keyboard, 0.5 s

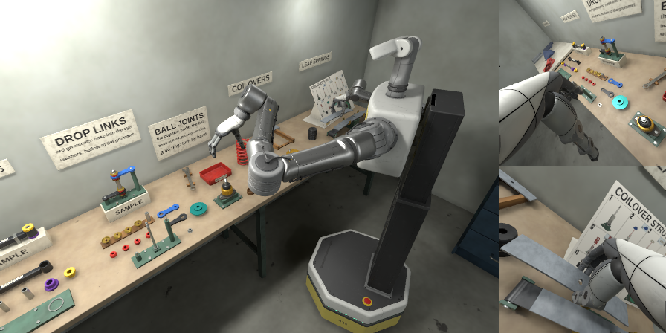R 538 864 1710, -1 100 0, -62 0 79, 39, tips 14 23 134, 25 77 135, 7 78 136, -11 46 60. L -116 618 957, 0 100 -1, 94 0 33, 104, tips 9 10 133, 25 -112 135, 6 -113 135, -11 -113 131. Base. Camera 987, -3 60 80, 100 5 0

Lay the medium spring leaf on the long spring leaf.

R> d103 f2 w44 q1 x15 thumb 0 -1 0
